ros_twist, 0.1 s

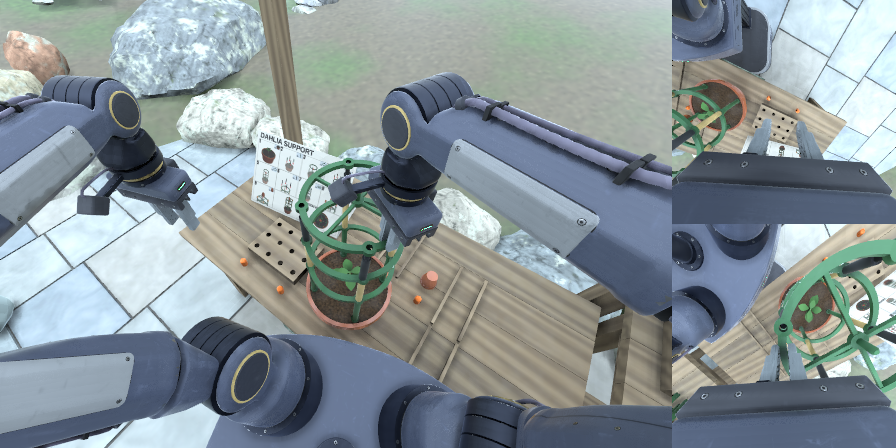R 296 3 521, 0 0 -100, 77 64 0, 11. L 249 381 494, 0 0 -100, 0 100 0, 36. Base. Camera 41 22 900, 56 16 -81, 28 -96 0

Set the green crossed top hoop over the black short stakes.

right_twist: {linear: {x: 0.001, y: -0.002, z: -0.026}, angular: {x: 0.00, y: 0.00, z: 0.00}}
right_gripper: {position: 0.000}
left_twist: {linear: {x: 0.000, y: 0.000, z: 0.000}, angular: {x: 0.00, y: 0.00, z: 0.00}}
left_gripper: {position: 0.036}
cmd_vel: {linear: {x: 0.000, y: 0.000}, angular: {z: 0.00}}
